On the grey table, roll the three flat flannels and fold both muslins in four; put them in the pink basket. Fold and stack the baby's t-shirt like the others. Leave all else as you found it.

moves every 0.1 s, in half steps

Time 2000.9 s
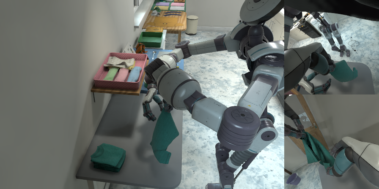C534 R524722529550563440423500436049t521524653i530593655m505594654e577683676 L533688501482598498412483456000t519449653i530442653m503436656e579635404

R512496465496486496500t500504500i500495500m500495500
R510494467496486496500t500503500i500495500m500495500
R514496467496486494500t500503500m500496500
R514496467496486494500t500503500i500497500
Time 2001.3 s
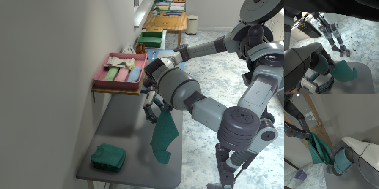C534 R526721522557559444430500429039t522527653i530587655m505587654e574687670 L533688501482598498412483456000t519449653i530442653m503436656e579635404

R512496469496488496500t500506499i500496499
R507498481t499500500i500499500
Rt500501500i500499500m500499500
R500500500t500499500i500501500m501500500
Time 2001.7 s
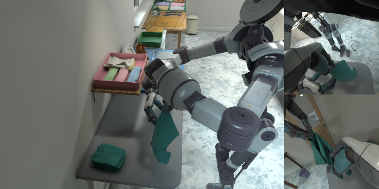C534 R528720519560558445433500426035t521530653i530585654m506586654e572689665 L533688501482598498412483456000t519449653i530442653m503436656e579635404

Ri500501500
R500500500
hold
Rm499500500
R506500496500498500500e498496498
R515502491e498496498
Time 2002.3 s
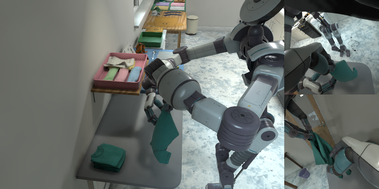C534 R528720518561558445433500426036t521530653i530586654m506586654e572689665 L533688501482598498412483456000t519449653i530442653m503436656e579635404

R521502487e498500498
R521504487500498500500e500502498
R519502487e498502496
R519500487e500500496
